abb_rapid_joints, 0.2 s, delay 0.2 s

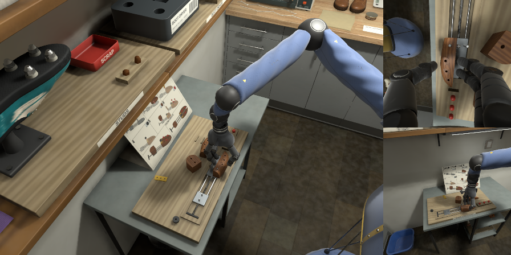R joints 113 27 -113 99 -72 27 164, 757 -78 83, -12 9 -99, 99 -3 -13, 44, tips 0 -34 176, 15 32 178, -15 32 178. Torso joints 552. Base. Camera 536 659 1150, 29 -60 -74, -91 -41 -3
MoveAbsJ [113.4,26.7,-112.8,99.0,-72.5,26.7,163.7], vmax, fine, tool0;
g_MoveTo 43.8;
Set_thumb [0.0,-33.9,176.4];
Set_index [15.2,32.3,177.6];
Set_middle [-15.2,32.4,178.0];
Set_torso [551.9];
Set_base [0.0,0.0,0.0];

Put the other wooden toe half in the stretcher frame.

MoveAbsJ [116.6,26.6,-113.4,98.5,-73.1,29.4,154.9], vmax, fine, tool0;
g_MoveTo 44.9;
Set_thumb [0.0,-35.0,176.4];
Set_index [15.2,33.6,177.6];
Set_middle [-15.2,33.5,178.0];
Set_base [-0.1,0.1,0.0];
